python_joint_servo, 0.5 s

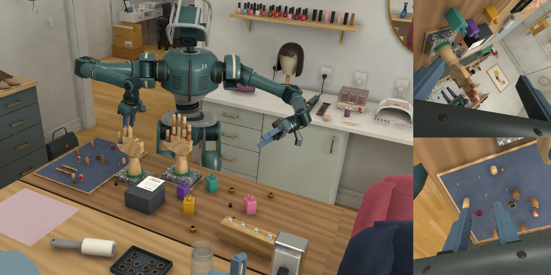R joints 112 59 -107 118 -78 98 2, 370 -275 194, -12 -15 -98, 82 -57 -2, 31. L joints 53 66 -50 80 138 -62 -123, 545 304 212, 37 -85 -38, 72 0 70, 100. Torso joints 437. Base. Camera 2016 -13 960, -89 5 -45, 4 100 3
right.servo_j([1.951, 1.028, -1.865, 2.057, -1.363, 1.707, 0.028])
right.gripper.move(0.031)
left.servo_j([0.933, 1.153, -0.874, 1.394, 2.411, -1.088, -2.142])
left.gripper.move(0.100)
torso.move(0.437)
base.move(0.000, 0.000, 0.000)

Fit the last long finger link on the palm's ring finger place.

right.servo_j([1.839, 1.113, -2.041, 2.284, -1.550, 1.628, 0.238])
left.servo_j([0.935, 1.153, -0.874, 1.395, 2.410, -1.088, -2.139])
torso.move(0.436)
